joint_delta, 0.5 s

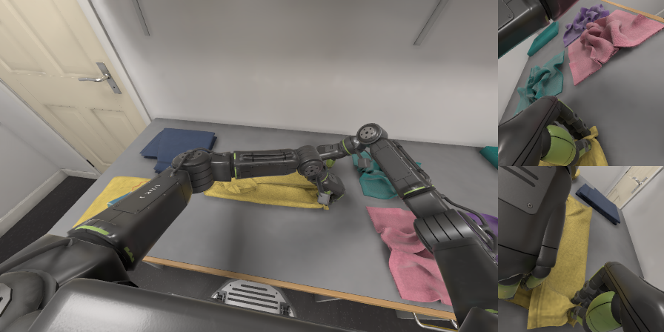R joints 56 33 -46 65 87 -79 -62, 564 -196 827, 0 1 -100, 18 98 1, 0, tips 15 36 124, 22 49 125, 3 48 126, -12 47 122, -28 49 109. L joints 69 -3 -85 76 70 -53 -3, 426 -206 829, 0 -1 -100, -18 98 -1, 1, tips 15 -38 124, 22 -54 126, 5 -53 126, -13 -48 122, -28 -49 109. Torso joints 380. Base. Head 9 49. Camera 101 9 1346, 65 10 -75, 15 -99 0

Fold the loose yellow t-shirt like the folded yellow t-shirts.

R539505499540508467559500t507544474i496474486m502487492r500501500l500500500 L555531512561535467534499t506456473i496527486m500513492r500501499l500499500 B500500500 E501500
